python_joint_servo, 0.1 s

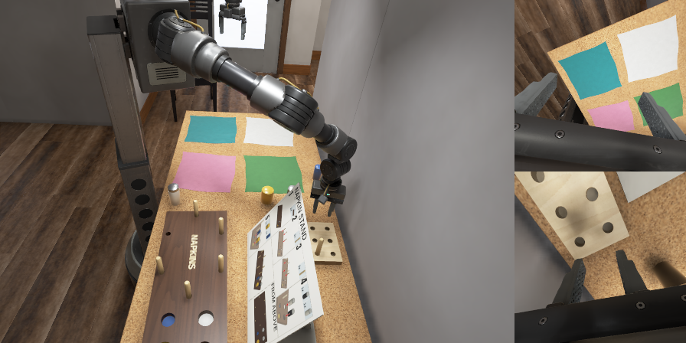R joints 73 55 -117 65 -49 7 51, 478 -560 96, 0 0 -100, -82 58 0, 42. L joints 128 43 -119 129 -72 20 -152, 420 290 447, 0 0 -100, 57 -82 0, 110. Torso joints 931. Base. Camera -81 -1175 934, 32 69 -65, 92 -37 6
right.servo_j([1.267, 0.952, -2.034, 1.140, -0.850, 0.115, 0.888])
right.gripper.move(0.042)
left.servo_j([2.237, 0.746, -2.080, 2.257, -1.250, 0.349, -2.657])
left.gripper.move(0.110)
torso.move(0.931)
base.move(0.000, 0.000, 0.000)

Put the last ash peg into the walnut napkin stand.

right.servo_j([1.223, 0.966, -2.044, 1.030, -0.806, 0.184, 0.804])
left.servo_j([2.237, 0.746, -2.079, 2.259, -1.250, 0.349, -2.655])
